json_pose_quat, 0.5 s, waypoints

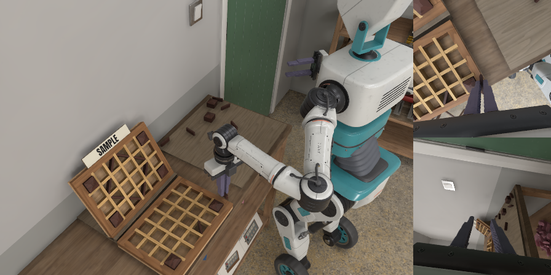R 420 -86 195, 42 91 0, 1 0 -100, 45. L 154 532 81, 0 0 -100, -4 -100 0, 8. Base. Camera -425 1073 1070, 57 -46 -68, -63 -78 0
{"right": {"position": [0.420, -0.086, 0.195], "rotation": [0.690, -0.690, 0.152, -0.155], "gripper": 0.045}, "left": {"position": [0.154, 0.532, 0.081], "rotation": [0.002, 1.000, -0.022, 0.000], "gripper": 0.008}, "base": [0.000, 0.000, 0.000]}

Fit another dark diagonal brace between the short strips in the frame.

{"right": {"rotation": [0.690, -0.690, 0.152, -0.156]}, "left": {"position": [0.174, 0.727, 0.087], "rotation": [0.003, 0.983, -0.182, -0.002], "gripper": 0.000}}
